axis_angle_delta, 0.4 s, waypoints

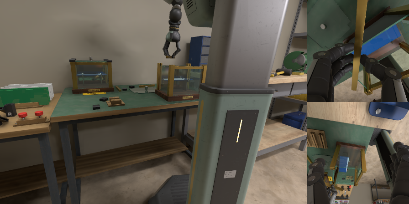R 405 -262 1089, -14 27 -95, -87 -50 -2, 126, tips 0 -76 145, 23 74 147, 0 74 147, -23 74 147. L 409 104 1031, 2 4 -100, -47 -88 -4, 7, tips 0 11 142, 23 -14 146, 0 -14 145, -23 -14 145. Base. Camera -596 359 1027, 95 -14 -29, -14 -99 3

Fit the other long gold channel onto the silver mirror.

right position: 0.0 0.0 0.0; thumb: 0.0 0.0 0.1; index: 0.0 0.0 0.0; middle: 0.0 0.0 0.0; ring: 0.0 0.0 0.0
left position: 0.4 -2.1 -0.1; rotation: 0.06 0.02 -1.00 33.7; gripper: 0.0; thumb: 0.0 -1.6 -0.8; index: 0.0 1.1 -0.4; middle: 0.0 1.1 -0.4; ring: 0.0 1.0 -0.4
base: 0.0 0.0 0.0
